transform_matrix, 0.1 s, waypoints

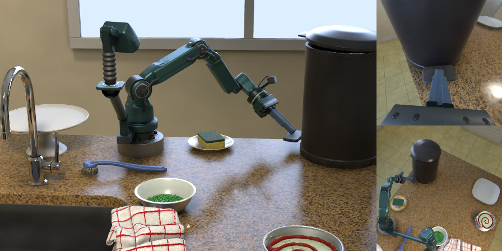R 481 64 56, 69 -45 -56, -55 -84 0, 0. Camera 321 -1866 720, -8 94 -32, 100 9 -1
matrix: 0.467 -0.547 0.695 0.481 -0.310 -0.837 -0.451 0.064 0.828 -0.004 -0.561 0.056; gripper: 0.000

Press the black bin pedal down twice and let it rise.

matrix: 0.476 -0.557 0.681 0.480 -0.322 -0.831 -0.454 0.064 0.818 -0.004 -0.575 0.038
